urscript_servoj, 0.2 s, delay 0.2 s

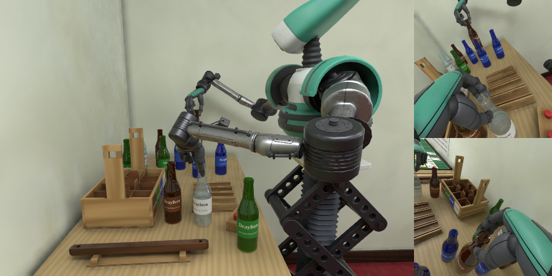R joints 13 62 23 99 101 -92 -20, 424 -394 1073, -8 31 -95, 82 56 12, 21, tips 15 29 124, 24 65 125, 6 65 125, -10 43 56, -22 41 51. L joints 61 61 -61 105 122 -66 -49, 409 124 968, -22 -26 -94, -13 96 -24, 24, tips 15 -27 125, 24 -67 126, 6 -66 126, -10 -40 66, -21 -39 60. Torso joints 275. Base. Camera 418 922 1238, -3 -98 -21, -100 4 -1
servoj([0.2315, 1.0892, 0.4024, 1.7296, 1.7606, -1.6022, -0.3544]) # right
rq_move(200) # right
set_thumb([0.015, 0.029, 0.124]) # right
set_index([0.024, 0.065, 0.125]) # right
set_middle([0.006, 0.065, 0.125]) # right
set_ring([-0.010, 0.043, 0.056]) # right
set_little([-0.022, 0.041, 0.051]) # right
servoj([1.0730, 1.0649, -1.0691, 1.8299, 2.1227, -1.1575, -0.8601]) # left
rq_move(191) # left
set_thumb([0.015, -0.027, 0.125]) # left
set_index([0.024, -0.067, 0.126]) # left
set_middle([0.006, -0.066, 0.126]) # left
set_ring([-0.010, -0.040, 0.066]) # left
set_little([-0.021, -0.039, 0.060]) # left
set_torso([0.275])
set_base([0.000, 0.000, 0.0000])

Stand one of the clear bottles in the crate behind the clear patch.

servoj([0.7896, 1.1460, -0.1112, 1.6408, 1.7640, -1.5484, -0.1831]) # right
rq_move(239) # right
set_thumb([0.017, 0.052, 0.116]) # right
set_index([0.022, 0.054, 0.122]) # right
set_middle([0.006, 0.054, 0.121]) # right
set_ring([-0.010, 0.043, 0.055]) # right
set_little([-0.021, 0.041, 0.051]) # right
servoj([1.0717, 1.0653, -1.0694, 1.8290, 2.1210, -1.1568, -0.8620]) # left
rq_move(240) # left
set_thumb([0.017, -0.051, 0.116]) # left
set_index([0.022, -0.054, 0.121]) # left
set_middle([0.006, -0.055, 0.120]) # left
set_ring([-0.010, -0.040, 0.063]) # left
set_little([-0.021, -0.039, 0.058]) # left
set_base([0.000, 0.000, -0.0002])
